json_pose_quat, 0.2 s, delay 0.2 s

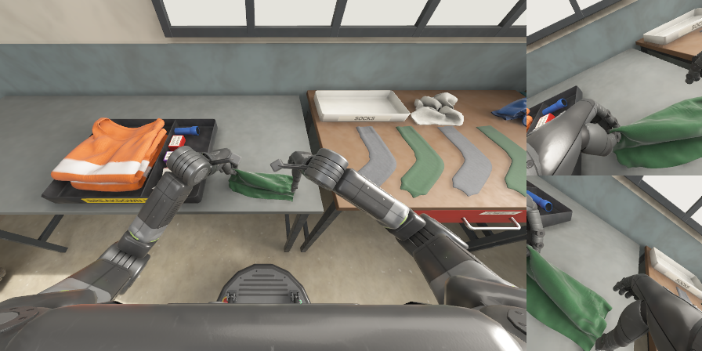R 433 -99 75, 5 11 -99, 100 -2 5, 88, tips 15 -5 125, 21 98 126, 4 98 125, -13 98 122, -28 97 106. L 453 103 70, 5 -26 -96, -100 0 -5, 0, tips 15 -45 122, 21 -58 126, 4 -52 124, -13 -50 122, -27 -52 110. Base. Head 0 52. Camera 89 0 563, 58 0 -82, 0 -100 0
{"right": {"position": [0.433, -0.099, 0.075], "rotation": [0.022, -0.711, -0.700, -0.059], "gripper": 0.088, "thumb": [0.015, -0.005, 0.125], "index": [0.021, 0.098, 0.126], "middle": [0.004, 0.098, 0.125], "ring": [-0.013, 0.098, 0.122], "little": [-0.028, 0.097, 0.106]}, "left": {"position": [0.453, 0.103, 0.070], "rotation": [0.075, 0.698, -0.703, 0.114], "gripper": 0.000, "thumb": [0.015, -0.045, 0.122], "index": [0.021, -0.058, 0.126], "middle": [0.004, -0.052, 0.124], "ring": [-0.013, -0.050, 0.122], "little": [-0.027, -0.052, 0.110]}, "base": [0.000, 0.000, 0.000], "head": [0.002, 0.908]}

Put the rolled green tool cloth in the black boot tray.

{"right": {"position": [0.451, -0.083, 0.078], "rotation": [0.020, -0.698, -0.714, -0.054], "thumb": [0.015, -0.004, 0.125], "middle": [0.004, 0.099, 0.125], "ring": [-0.013, 0.099, 0.122], "little": [-0.027, 0.099, 0.105]}, "left": {"position": [0.453, 0.103, 0.072], "rotation": [0.106, 0.678, -0.714, 0.140], "thumb": [0.021, -0.082, 0.097], "index": [0.020, -0.032, 0.113], "middle": [0.005, -0.042, 0.119]}}
